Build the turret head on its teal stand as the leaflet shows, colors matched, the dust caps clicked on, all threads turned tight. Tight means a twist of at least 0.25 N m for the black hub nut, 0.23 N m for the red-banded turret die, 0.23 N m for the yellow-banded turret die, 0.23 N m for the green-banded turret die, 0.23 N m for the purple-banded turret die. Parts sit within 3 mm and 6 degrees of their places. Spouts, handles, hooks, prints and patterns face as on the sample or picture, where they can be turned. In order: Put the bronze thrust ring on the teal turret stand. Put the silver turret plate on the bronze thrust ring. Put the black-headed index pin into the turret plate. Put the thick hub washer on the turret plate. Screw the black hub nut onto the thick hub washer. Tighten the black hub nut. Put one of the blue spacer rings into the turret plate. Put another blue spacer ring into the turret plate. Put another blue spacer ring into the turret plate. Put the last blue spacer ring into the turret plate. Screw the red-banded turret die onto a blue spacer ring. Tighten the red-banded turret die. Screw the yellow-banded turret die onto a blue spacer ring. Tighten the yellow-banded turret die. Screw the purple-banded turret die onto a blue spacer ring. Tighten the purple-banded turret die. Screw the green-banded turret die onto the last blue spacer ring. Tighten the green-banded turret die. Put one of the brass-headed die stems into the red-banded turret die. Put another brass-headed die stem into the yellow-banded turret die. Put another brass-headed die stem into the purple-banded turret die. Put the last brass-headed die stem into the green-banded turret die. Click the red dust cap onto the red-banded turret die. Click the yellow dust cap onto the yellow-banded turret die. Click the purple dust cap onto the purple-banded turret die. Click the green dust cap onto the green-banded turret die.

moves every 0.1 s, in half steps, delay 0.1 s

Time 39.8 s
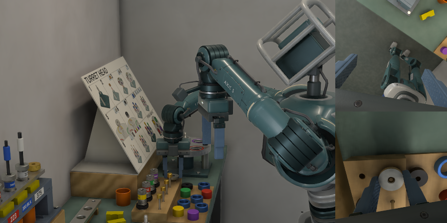C513 R506653689500600500600500500039e558582740 L528590560500600500483500599110e564569503

R511432551
R515430572
R518434582
R518436586502500499500e557486532
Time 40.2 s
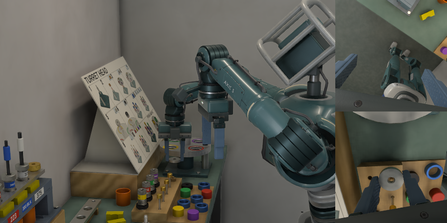C513 R508639698500600500600500500039e565578746 L528590560500600500483500599110e564569503

R518436589e557484528
R519438588
R519438588
R519436590
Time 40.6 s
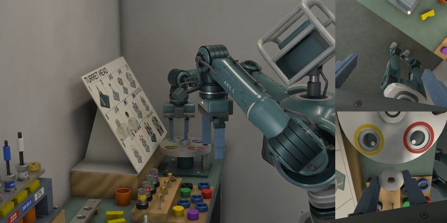C513 R512626716500600500600500500039e577576752 L528590560500600500483500599110e564570503

R519438590
R519452583
R516470574
R510502547
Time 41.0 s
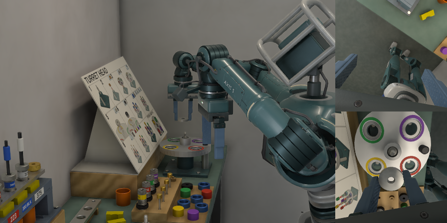C513 R516614735500600500600500500039e586576756 L528590560500600500483500599110e564570503

R504524519
R499522503
hold
R500500500
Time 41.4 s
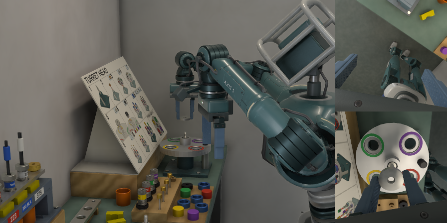C513 R517616741500600500600500500039e588578757 L528590560500600500483500599110e564570503

hold
R500504500
R501518497e505500502
R501536493e506504503
R501546490
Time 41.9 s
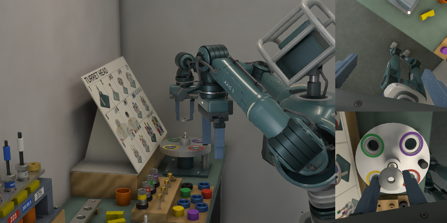C513 R517618741500600500600500500039e588578757 L528590560500600500483500599110e564569503

R502550492
R502544495
R502538499
R500532500
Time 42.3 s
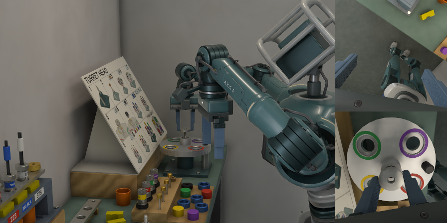C513 R518627739500600500600500500039e589581758 L528590560500600500483500599110e564569503

R500526500
hold
R500504500
hold
